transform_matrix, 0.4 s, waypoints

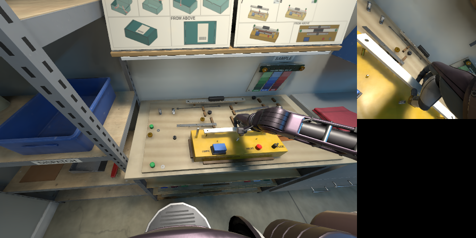R 424 -291 116, 0 -7 -100, 100 -1 0, 8, tips 14 24 91, 15 53 91, 5 37 56, -8 35 50, -18 34 45. Base. Camera 128 -9 548, 66 -4 -75, -7 -100 0
matrix: 0.014 1.000 0.001 0.424 0.998 -0.014 -0.066 -0.291 -0.066 0.002 -0.998 0.116; gripper: 0.008; thumb: 0.014 0.024 0.091; index: 0.015 0.053 0.091; middle: 0.005 0.037 0.056; ring: -0.008 0.035 0.050; little: -0.018 0.034 0.045
base: 0.000 0.000 0.000

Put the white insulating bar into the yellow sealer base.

matrix: 0.018 1.000 0.004 0.423 0.993 -0.018 -0.113 -0.290 -0.113 0.006 -0.994 0.115; gripper: 0.006; thumb: 0.014 0.025 0.090; index: 0.015 0.050 0.091
